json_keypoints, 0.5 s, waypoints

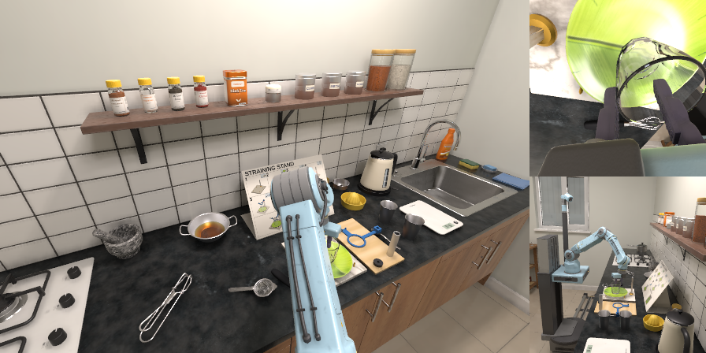R 544 -327 94, -8 -5 -100, -86 -50 10, 36. Base. Camera 22 145 731, 79 -38 -48, -43 -90 0
{"arm": {"points": [553.4, -320.7, 213.8, 567.6, -312.9, 91.7, 519.4, -341.0, 97.1]}, "base": [0.0, 0.0, 0.000]}

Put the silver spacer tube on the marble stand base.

{"arm": {"points": [531.3, -346.0, 273.9, 543.7, -333.2, 152.1, 499.3, -366.1, 156.7]}, "base": [0.0, 0.6, 0.000]}
